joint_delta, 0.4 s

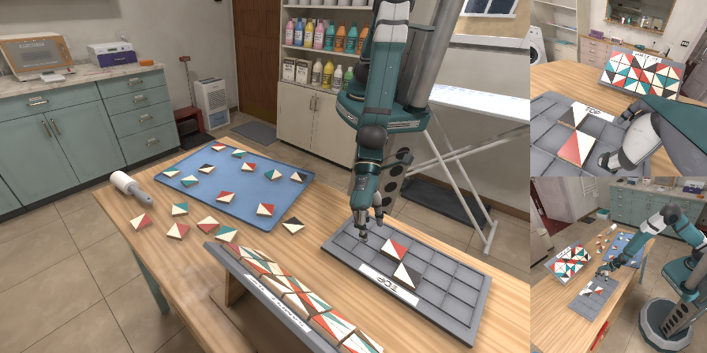R joints -66 43 107 -15 41, 285 580 70, -26 38 -89, 83 56 0, 40, tips 15 9 124, 15 84 125, 6 43 74. Torso joints 630. Base. Camera 615 986 554, -12 -81 -58, -99 15 -1

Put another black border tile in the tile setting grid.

R586485504540434501t500500500i500500500m500500500 B500500500
